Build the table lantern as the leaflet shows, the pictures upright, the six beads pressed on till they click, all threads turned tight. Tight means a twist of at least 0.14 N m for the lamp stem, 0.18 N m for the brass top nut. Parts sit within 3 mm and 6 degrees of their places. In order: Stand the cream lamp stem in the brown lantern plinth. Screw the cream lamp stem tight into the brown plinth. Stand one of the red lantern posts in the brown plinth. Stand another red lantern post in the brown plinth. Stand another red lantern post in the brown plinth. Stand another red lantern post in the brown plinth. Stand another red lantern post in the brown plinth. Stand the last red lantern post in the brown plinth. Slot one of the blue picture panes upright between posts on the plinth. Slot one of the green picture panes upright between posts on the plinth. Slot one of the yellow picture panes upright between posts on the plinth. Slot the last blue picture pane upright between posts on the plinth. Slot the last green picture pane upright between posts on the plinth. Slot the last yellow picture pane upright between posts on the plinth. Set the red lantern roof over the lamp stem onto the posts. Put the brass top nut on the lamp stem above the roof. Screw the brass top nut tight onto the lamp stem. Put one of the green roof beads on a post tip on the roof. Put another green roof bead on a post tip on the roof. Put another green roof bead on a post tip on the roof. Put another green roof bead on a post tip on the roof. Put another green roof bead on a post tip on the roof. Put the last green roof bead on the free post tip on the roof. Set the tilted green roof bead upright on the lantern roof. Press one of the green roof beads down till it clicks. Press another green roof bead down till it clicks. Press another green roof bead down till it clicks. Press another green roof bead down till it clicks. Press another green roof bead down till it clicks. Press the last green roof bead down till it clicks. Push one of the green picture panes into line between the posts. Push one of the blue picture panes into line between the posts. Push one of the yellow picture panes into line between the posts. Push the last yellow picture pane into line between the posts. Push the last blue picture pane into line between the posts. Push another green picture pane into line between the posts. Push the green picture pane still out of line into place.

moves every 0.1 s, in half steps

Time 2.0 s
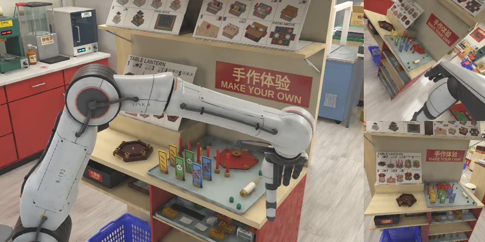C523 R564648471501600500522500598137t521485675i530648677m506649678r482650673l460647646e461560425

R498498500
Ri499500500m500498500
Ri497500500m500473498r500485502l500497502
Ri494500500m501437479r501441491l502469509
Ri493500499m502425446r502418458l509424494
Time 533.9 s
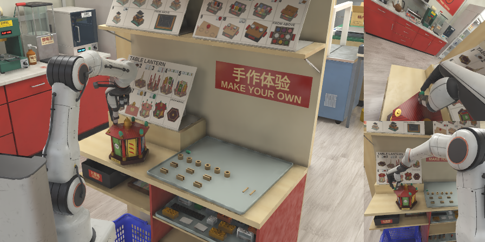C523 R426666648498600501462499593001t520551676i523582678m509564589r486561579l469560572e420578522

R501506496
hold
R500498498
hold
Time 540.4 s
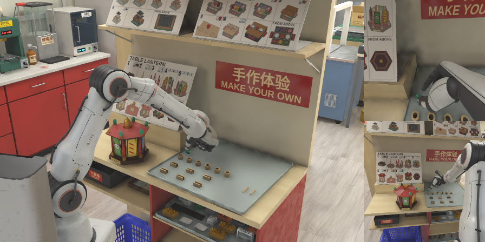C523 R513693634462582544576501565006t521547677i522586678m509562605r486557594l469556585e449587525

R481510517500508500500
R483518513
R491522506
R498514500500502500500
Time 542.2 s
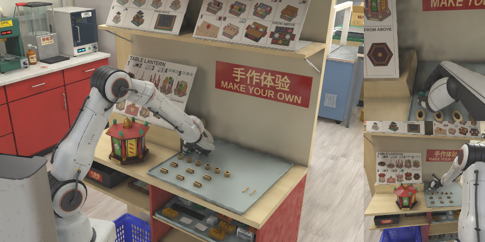C523 R510699637464582545579501562006t521547677i522586678m509562605r486557594l469556585e449588528

R498498498
hold
Rt500499500
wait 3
Rt500504500i500496500
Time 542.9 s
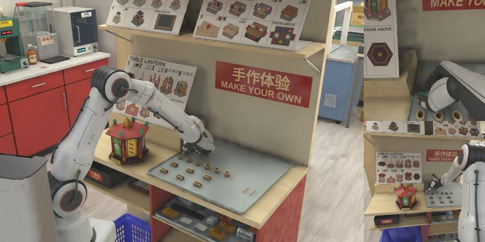C523 R510699637464582545579501562007t521547677i522586678m509562605r486557594l469556585e449588528

Rt500505500i501495500
Rt500505500i501494500
Rt499505500i500497500
Rt500503499i500496499r500500499
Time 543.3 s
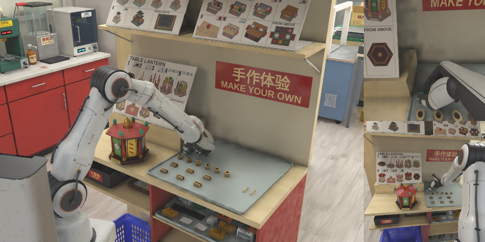C523 R510699637464582545579501562000t522551677i522582679m509562605r486557594l469556585e449588528

Rt500507497i501493497m500500497r500500497l501500497
R498500498t501510496i502490496m500499495r500500496l501501496
R498500498r500500496l501501496
R500502498m500500495r500500496l501501496
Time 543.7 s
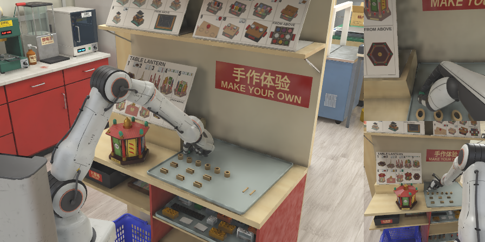C523 R510700636464582545578501562000t522551676i523581678m509562600r486557589l470556580e449588528

Rm500500496r500501496
R498500500m500500496r500501496l500501497
R498500500m500500496r500501496l500501497
hold
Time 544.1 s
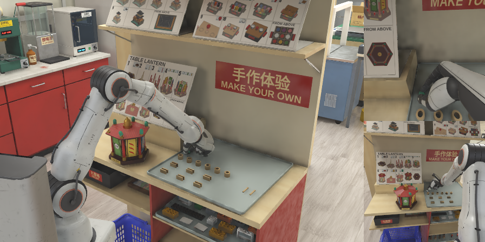C523 R510700636464582545579501562000t522551676i523581678m509562595r486558584l469558576e449588528

Rm500500496r500501496l500501497
Rm500500496l500501497
hold
Rm500501497r499502498
hold
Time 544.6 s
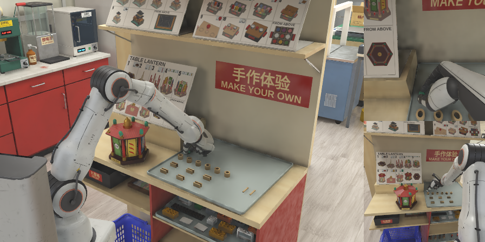C523 R510700636464582545579501562000t522551676i523581678m509563590r486559580l469559573e449588528

R498492500
R498484500
R500478498
R500480498
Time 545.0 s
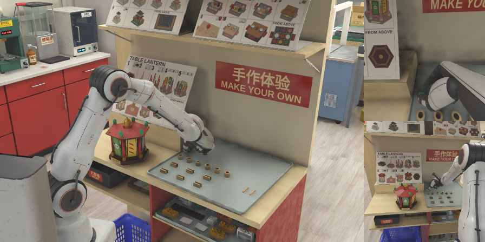C523 R510697637464582545579501562000t522551676i523581678m509563589r486560580l469559573e448587527

hold
hold
hold
hold
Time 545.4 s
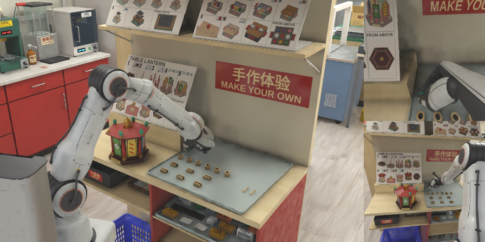C523 R510696637464582545579501562000t522551676i523581678m509563589r486560580l469559573e448587527

R498490498t501511497i501490497m500501500r500501500
R498482498t501512497i501489497
R498478498t502512497
R498480500i502488496
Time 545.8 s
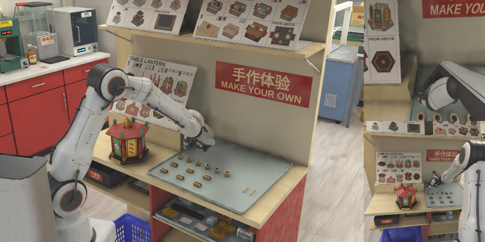C523 R510693637464582545579501562000t522552676i523581678m509564589r486561580l469559573e447586526

R498486500
hold
hold
hold
R503490496498500498500
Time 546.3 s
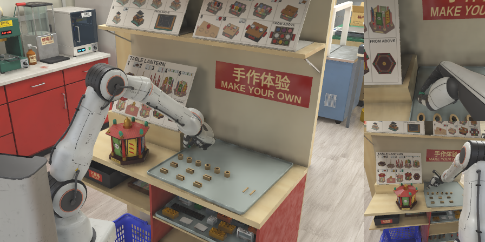C523 R510692637464582545579501562000t522551677i523580678m509564589r486561580l469559573e446586526

R507480493495500495500
R514482488488500490500
R521492484480502486500
R526496482477502483500
